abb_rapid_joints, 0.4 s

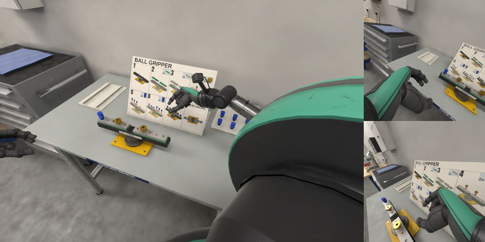R joints -28 46 26 125 53 -41 59, 448 -345 188, 46 60 -66, 82 -56 6, 19, tips 15 23 125, 15 71 125, 6 43 74, -10 40 66, -21 39 60. L joints 35 13 -6 78 61 -73 12, 588 93 183, -15 -75 -64, -98 20 0, 40, tips 15 -19 124, 24 -75 125, 7 -74 125, -10 -40 66, -22 -39 59. Torso joints 366. Base. Head -42 43. Camera 73 -56 568, 53 -49 -70, -67 -74 2
T_ROB_R: MoveAbsJ [-28.3,45.8,26.4,124.8,52.8,-41.2,59.5], vmax, fine, tool0;
T_ROB_R: g_MoveTo 18.7;
T_ROB_R: Set_thumb [15.1,23.4,124.6];
T_ROB_R: Set_index [15.3,70.8,125.4];
T_ROB_R: Set_middle [6.2,43.2,73.9];
T_ROB_R: Set_ring [-9.7,40.0,66.1];
T_ROB_R: Set_little [-21.1,38.8,59.7];
T_ROB_L: MoveAbsJ [35.1,12.7,-6.3,78.2,61.2,-72.6,11.6], vmax, fine, tool0;
T_ROB_L: g_MoveTo 40.2;
T_ROB_L: Set_thumb [14.9,-19.3,124.1];
T_ROB_L: Set_index [24.1,-74.7,125.4];
T_ROB_L: Set_middle [6.7,-74.2,125.0];
T_ROB_L: Set_ring [-9.6,-40.2,66.1];
T_ROB_L: Set_little [-21.5,-39.3,59.3];
Set_torso [365.7];
Set_base [0.0,0.0,0.0];
Set_head [-42.0,43.1];

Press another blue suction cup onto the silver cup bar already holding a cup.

T_ROB_R: MoveAbsJ [-44.5,39.8,46.2,122.9,75.9,-40.0,37.1], vmax, fine, tool0;
T_ROB_R: g_MoveTo 18.5;
T_ROB_R: Set_thumb [15.2,23.3,124.6];
T_ROB_R: Set_index [15.1,70.7,125.5];
T_ROB_R: Set_middle [6.0,43.8,73.8];
T_ROB_R: Set_ring [-9.7,40.0,65.9];
T_ROB_R: Set_little [-20.8,38.8,59.7];
T_ROB_L: MoveAbsJ [35.1,12.7,-6.3,78.2,61.1,-72.6,11.6], vmax, fine, tool0;
T_ROB_L: g_MoveTo 40.4;
T_ROB_L: Set_thumb [15.1,-19.7,124.2];
T_ROB_L: Set_index [24.1,-74.4,125.4];
T_ROB_L: Set_middle [6.7,-73.8,125.0];
T_ROB_L: Set_ring [-9.6,-40.2,66.2];
T_ROB_L: Set_little [-21.4,-39.3,59.4];
Set_base [0.0,-0.1,0.0];
Set_head [-41.8,43.0];
